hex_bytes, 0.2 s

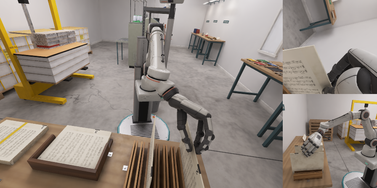R 209 393 300, 0 77 -64, 98 -11 -14, 1, tips 21 54 177, 30 76 179, 5 78 178, -18 77 173, -40 81 155. Camera 616, 3 51 86, 100 -5 0

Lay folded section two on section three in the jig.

7F97FF7FE800800800FFF8188DA7AD7F57BE7CF8057EA7ED8007EE8017FF7C3800
